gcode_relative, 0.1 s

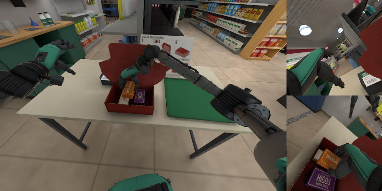R 547 -19 921, -1 1 -100, 30 95 1, 50, tips 15 14 124, 21 79 125, 4 80 125, -13 79 121, -28 77 109. L 624 224 1060, 79 -20 -58, -57 14 -81, 96, tips 15 12 123, 21 -106 124, 4 -106 125, -12 -107 122, -28 -104 102. Base. Camera 155 -15 1266, 68 -14 -71, -18 -98 3

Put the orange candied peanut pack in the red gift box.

T1 G91 G1 X2.1 Y9.7 Z-0.1 A-0.2 B0.0 C1.2 S35.1
